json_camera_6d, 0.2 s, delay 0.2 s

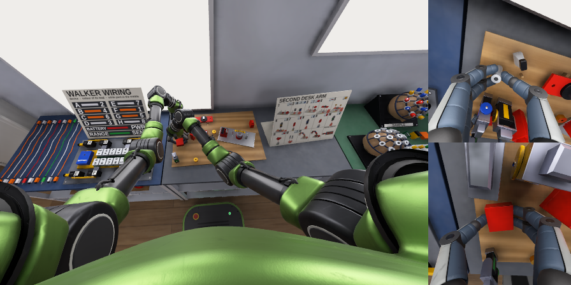R -215 -6 887, 0 49 87, 98 -18 10, 38, tips 0 -27 145, 12 28 146, -12 28 146. L -232 -156 951, -1 49 87, 96 -23 14, 2, tips 0 9 143, 12 -11 145, -12 -10 145. Base. Camera 1522, 0 -49 -87
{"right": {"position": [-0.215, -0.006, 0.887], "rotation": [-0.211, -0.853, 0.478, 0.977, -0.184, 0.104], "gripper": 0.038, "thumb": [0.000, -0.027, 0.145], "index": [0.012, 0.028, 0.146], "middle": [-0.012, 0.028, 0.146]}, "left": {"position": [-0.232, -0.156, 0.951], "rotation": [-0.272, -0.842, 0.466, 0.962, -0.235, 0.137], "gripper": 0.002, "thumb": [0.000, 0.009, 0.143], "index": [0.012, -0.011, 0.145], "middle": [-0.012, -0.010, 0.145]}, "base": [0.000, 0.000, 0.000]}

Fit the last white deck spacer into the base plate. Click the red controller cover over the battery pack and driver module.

{"right": {"position": [-0.215, -0.006, 0.887], "rotation": [-0.211, -0.853, 0.478, 0.977, -0.184, 0.104], "gripper": 0.023, "thumb": [0.000, 0.005, 0.129], "index": [0.012, -0.001, 0.135], "middle": [-0.012, 0.001, 0.136]}, "left": {"position": [-0.232, -0.156, 0.951], "rotation": [-0.272, -0.842, 0.466, 0.962, -0.235, 0.137], "gripper": 0.000, "thumb": [0.000, -0.009, 0.134], "index": [0.012, 0.007, 0.137], "middle": [-0.012, 0.007, 0.137]}, "base": [0.000, 0.000, 0.000]}
